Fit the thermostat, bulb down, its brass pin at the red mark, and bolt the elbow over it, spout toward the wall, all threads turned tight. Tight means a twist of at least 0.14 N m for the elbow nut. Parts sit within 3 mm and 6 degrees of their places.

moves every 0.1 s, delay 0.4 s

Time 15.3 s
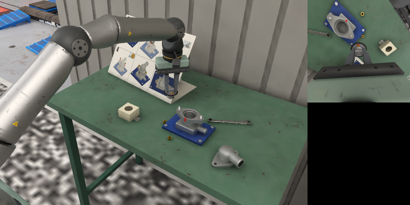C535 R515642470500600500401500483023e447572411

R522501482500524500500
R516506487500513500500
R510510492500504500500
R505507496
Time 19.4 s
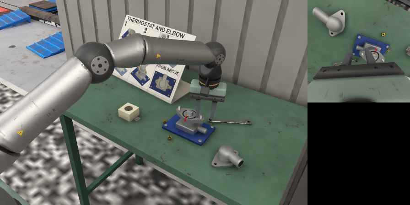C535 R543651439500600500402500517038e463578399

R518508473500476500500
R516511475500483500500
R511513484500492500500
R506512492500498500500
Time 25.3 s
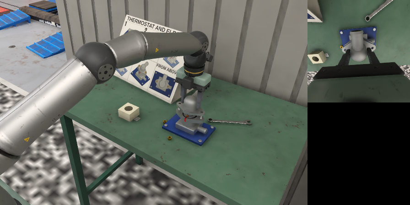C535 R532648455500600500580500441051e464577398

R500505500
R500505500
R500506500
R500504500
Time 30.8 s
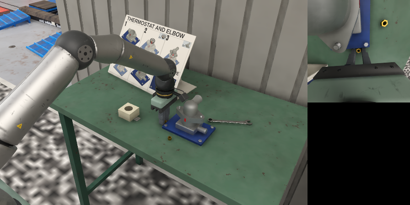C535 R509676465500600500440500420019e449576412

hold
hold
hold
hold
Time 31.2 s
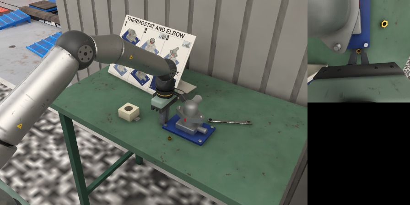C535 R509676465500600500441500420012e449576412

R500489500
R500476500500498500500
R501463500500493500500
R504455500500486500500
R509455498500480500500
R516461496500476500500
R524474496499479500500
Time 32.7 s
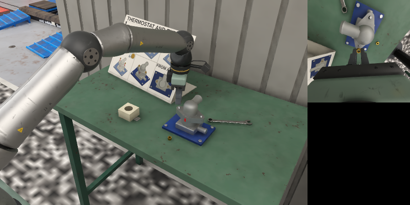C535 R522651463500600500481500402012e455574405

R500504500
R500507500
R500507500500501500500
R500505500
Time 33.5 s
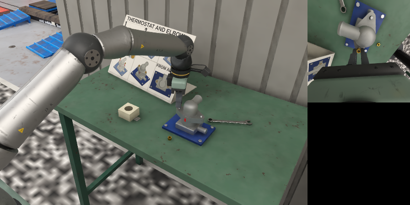C535 R522654463500600500480500402012e455575406

R500502501500538500500
R500502501500545500500
R500502501500546500500
R500502501500546500500
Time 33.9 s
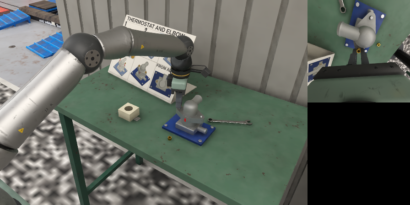C535 R522655463500600500476500403012e455575406

R500502501500538500510
R500502500500501500506
R500501499500462500500
R500500498500445500500
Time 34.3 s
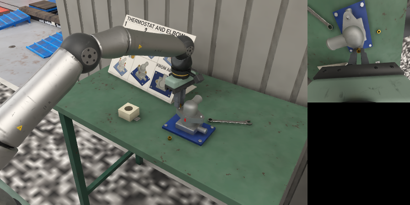C535 R522655463500600500420500440012e453576409

R501500498500442500500
R501500499500442500500
R501501499500450500488
R500501500500491500500
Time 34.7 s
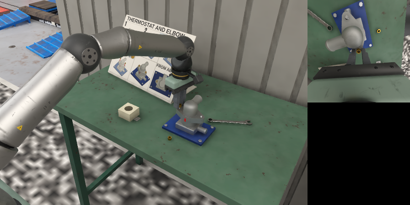C535 R523655463500600500431500427018e453576409

R501501500500536500500
R500501500500555500500
R500501500500558500500
R500501500500558500500
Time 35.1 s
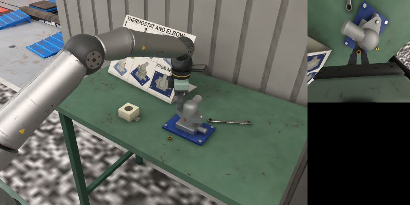C535 R523655463500600500498500400012e456575405

R500501499500550500510
R500501499500509500506
R500500500500465500500
R500499500500445500500
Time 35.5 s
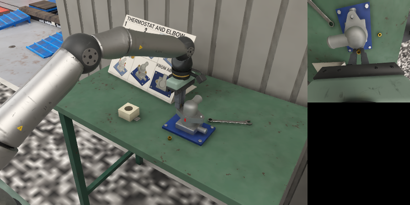C535 R523655463500600500426500433012e454576408

R500500500500442500500
R500501500500442500500e510499489
R501501500500450500489
R501500500500491500500
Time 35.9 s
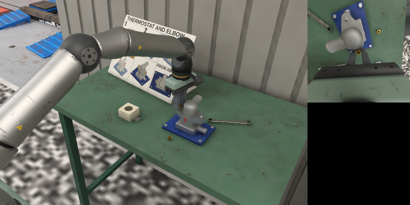C535 R523656462500600500423500436018e453576409

R500500500500535500500
R500500500500555500500
R500500500500559500500
R500500500500559500500
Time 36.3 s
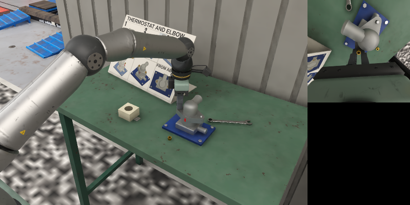C535 R523656463500600500498500400012e457576405

R500500500500550500510
R500500500500508500506
R500500499500464500500
R500500499500445500500
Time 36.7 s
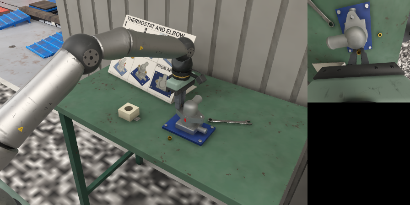C535 R523656463500600500434500425012e454576408

R500500500500442500500
R500500501500442500500
R500500500500450500488
R500500500500491500500
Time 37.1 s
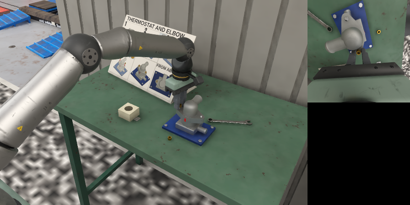C535 R523656462500600500423500436018e454576408

R500500500500535501500
R500500500500555500500
R500500500500559500500
R500500500500558500500
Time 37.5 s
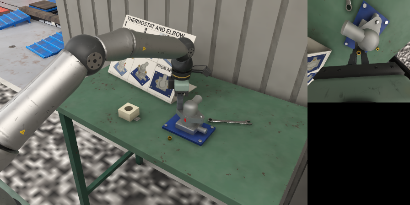C535 R523656463500600500498500400012e456576405

R500500500500554500500
R500500500500533500500
R500500500500511500500
hold
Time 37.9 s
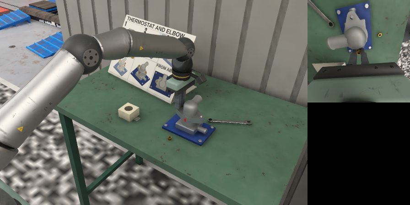C535 R523656463500600500426500433012e454576408

hold
R500500500500475500510
R499500500500450500506
R500500500500443500500
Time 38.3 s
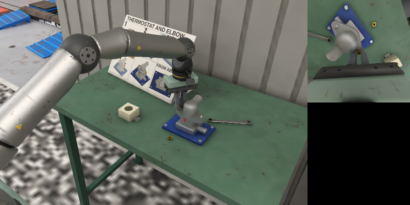C535 R523656463500600500405500468012e452577410

R500500500500442500500
R500500500500441500500
R500500500500450500485
R500500500500492500500
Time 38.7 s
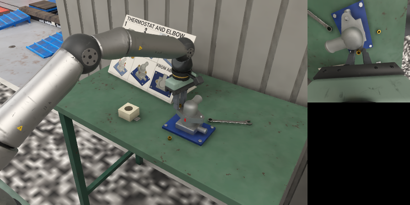C535 R523656463500600500431500428022e453576409

R500500500500536500500
R500500500500555500500
R500500500500558500500
R500500500500558500500
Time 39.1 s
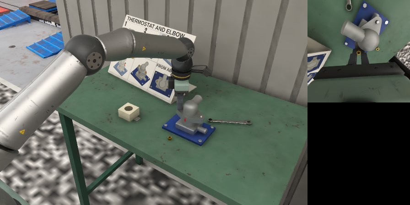C535 R523656463500600500498500400012e456576405

R500500500500550500510
R500500500500509500506
R500500500500465500500
R500500499500445500500
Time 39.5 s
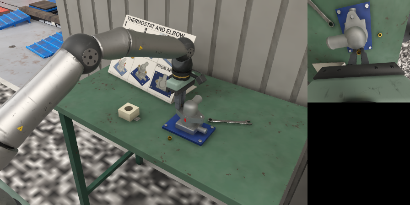C535 R523656463500600500426500433012e454576408

R500500499500441500500
R500500500500442500500
R500500500500450500488
R500500500500491500500e504499496
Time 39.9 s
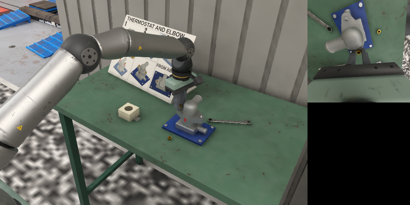C535 R523656463500600500431500428018e453577409

R500500500500536500500
R500500500500555500500
R500500500500558500500
R500500500500558500500
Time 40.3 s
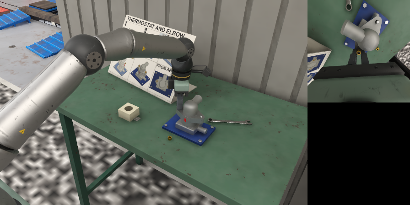C535 R523656463500600500498500400012e456576405

R500500500500550500510
R500500500500509500506
R500500499500465500500
R501499499500445500500
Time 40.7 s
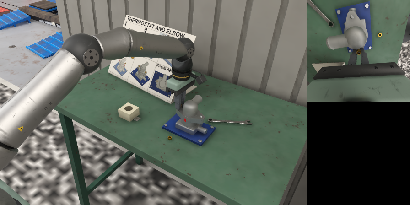C535 R523656463500600500434500425012e454576408

R500499500500441500500
R500500501500442500500
R500500500500450500488
R500500500500491500500
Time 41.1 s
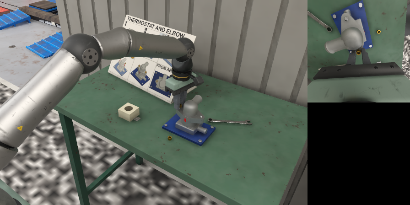C535 R523656462500600500423500436018e454576408

R500500500500536500500
R500500500500555500500
R500500500500558500500
R499500500500558500500
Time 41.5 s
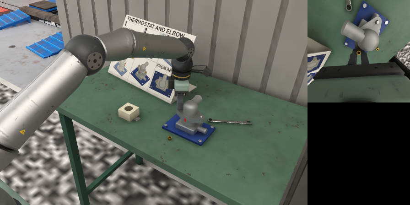C535 R523656462500600500497500400012e457576405

R499500500500550500510
R500500500500509500506
R500500500500465500500
R500500500500445500500
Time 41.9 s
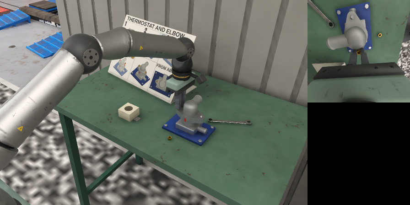C535 R523656463500600500426500433012e454576408

R500500500500441500500
R500500500500442500500
R500500500500450500489
R500500500500491501500
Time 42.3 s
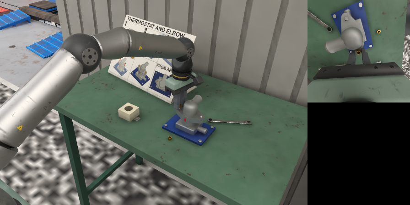C535 R523656463500600500431500428018e453576409

R500500500500535501500
R500500500500555500500
R500500500500559500500
R500500500500559500500
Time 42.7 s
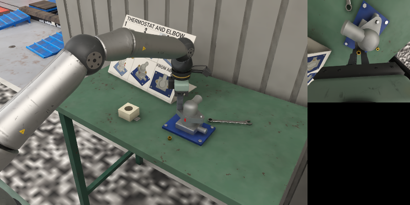C535 R523656462500600500497500400012e456575405

R500500500500554500500
R500500500500533500500
R500500500500511500500
hold
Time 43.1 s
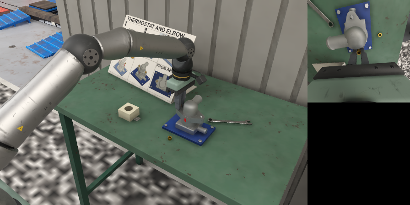C535 R523656463500600500426500433012e454576408

hold
R500500500500475500510
R500500500500450500506
R500500500500442500500
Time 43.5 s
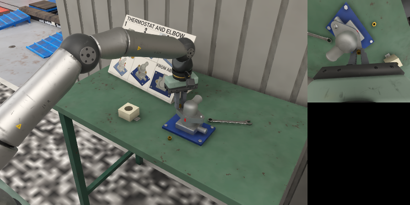C535 R523656463500600500405500468012e452577410

R500499500500442500500
R500499500500442500500
R500500499500450500488
R500501499500492500500
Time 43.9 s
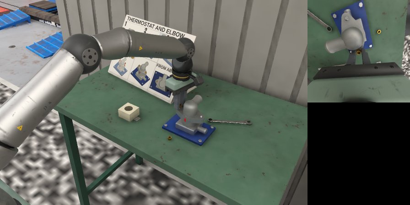C535 R523656463500600500424500436018e453577409

R499501500500536500500
R499501500500555500500e495501506
R499501500500558500500
R499501500500558500500
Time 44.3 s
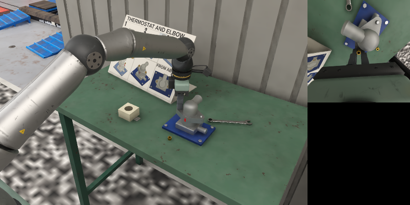C535 R523656463500600500498500400012e456576405

R499500500500550500510
R499500500500509501506
R500500500500465500500
R502500499500445500500
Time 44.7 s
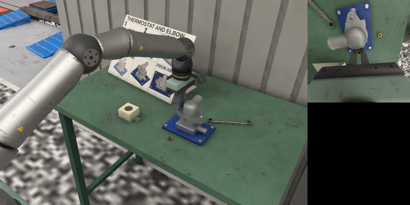C535 R523656463500600500426500433012e454576408

R500500500500441500500
R500500500500442500500
R500500500500450500488
R500500500500491500500
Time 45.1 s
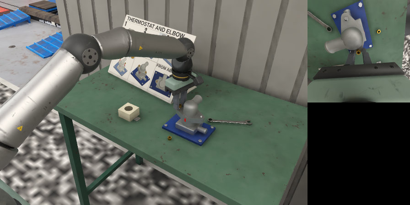C535 R523656462500600500431500428020e454576408

R500500500500536500500
R500500500500555500500
R500500500500558500500
R500500500500558500500
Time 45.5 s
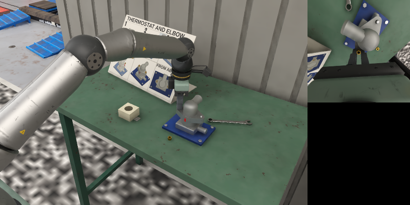C535 R523656463500600500497500400012e457576405

R500500499500550500510
R500500499500509500506
R500500500500465500500
R500500500500445500500
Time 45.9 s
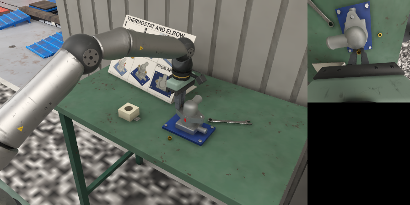C535 R523656463500600500426500433012e454576408

R500499500500441500500
R500499500500441500500
R500500500500450500489
R500501500500492500500
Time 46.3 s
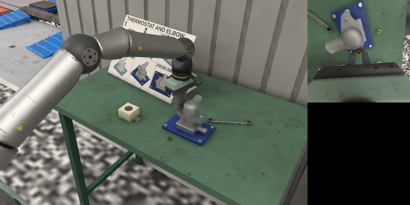C535 R523656462500600500431500428018e453576409

R500501500500536500500
R500501500500555500500
R500501500500558500500
R500501500500558500500
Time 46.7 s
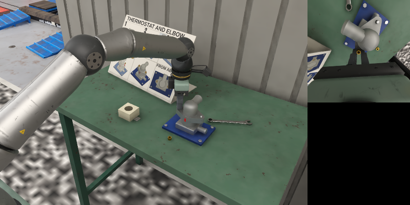C535 R523656463500600500498500400012e456576405

R500500499500550500510
R500500499500509500506
R500500500500465500500
R500500500500445500500
